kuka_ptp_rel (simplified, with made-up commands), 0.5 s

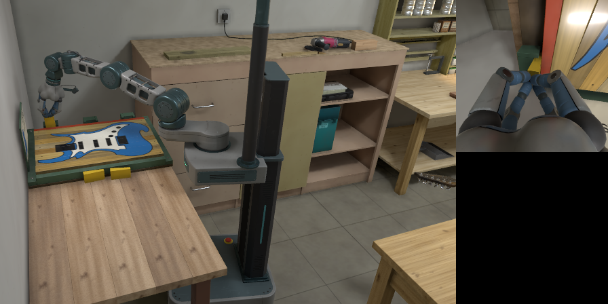R joints 8 22 65 30 -5 67 -84, 767 -319 940, 27 -12 -95, 51 86 4, 14, tips 0 -17 158, 9 0 155, 0 16 158, -13 0 157. Torso joints 591. Base. Camera 283 1530 1770, -16 -86 -49, -99 16 6

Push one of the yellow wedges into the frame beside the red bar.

PTP_REL {A1 -0.51, A2 0.60, A3 -3.03, A4 0.98, A5 -0.38, A6 1.95, A7 0.31}
GRIP(26.6)
SET_thumb({thumb_x 0.0, thumb_y -9.7, thumb_z 0.6})
SET_index({index_x 15.0, index_y 0.0, index_z 0.2})
SET_middle({middle_x 0.0, middle_y 14.0, middle_z 0.0})
SET_ring({ring_x -14.0, ring_y 0.0, ring_z 0.3})
